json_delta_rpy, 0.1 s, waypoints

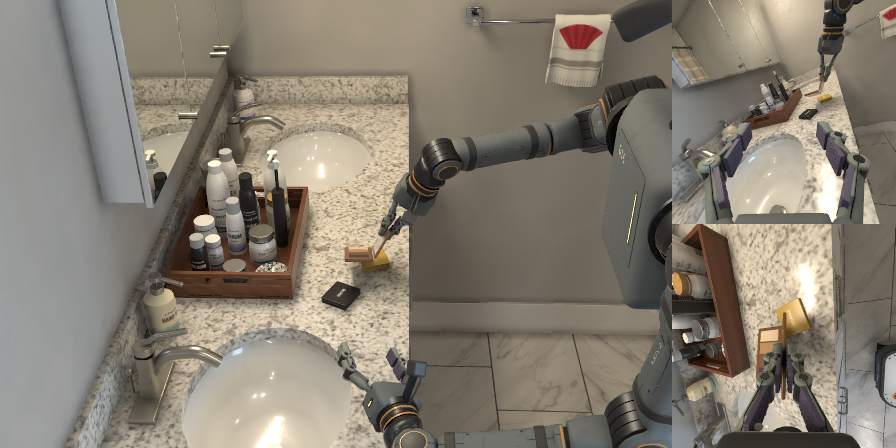R 480 -433 115, 46 -20 -86, -86 13 -49, 4. L 506 -19 139, 35 -94 4, -85 -34 -41, 84. Camera 446 1048 1106, 8 -83 -55, -100 -7 -4

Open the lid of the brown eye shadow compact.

{"right": {"position": {"x": 4.3, "y": -98.2, "z": -4.0}, "rotation": {"roll": -11.3, "pitch": -0.2, "yaw": -8.8}, "grip": 0.00}, "left": {"position": {"x": 0.1, "y": 1.0, "z": 0.0}, "rotation": {"roll": 0.5, "pitch": -0.1, "yaw": -0.1}}}
